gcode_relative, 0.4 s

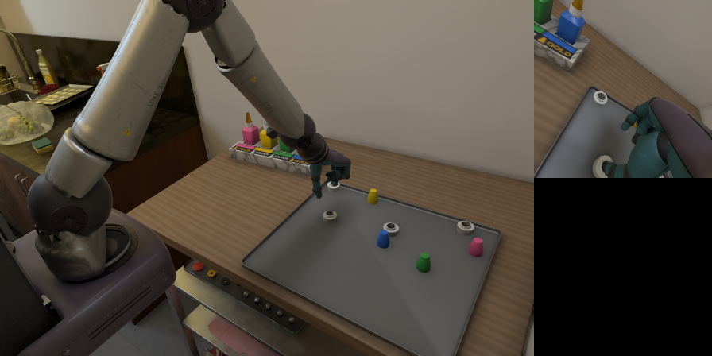R 579 -136 88, -1 0 -100, 99 -10 -1, 33, tips 15 14 124, 15 80 126, 6 44 74, -10 40 66, -21 40 59. Base. Camera -98 -552 627, 63 57 -53, 62 -78 -11

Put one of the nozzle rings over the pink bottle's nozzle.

G91 G1 X-8.0 Y-8.6 Z-25.7 A0.4 B-0.4 C0.3 S34.0
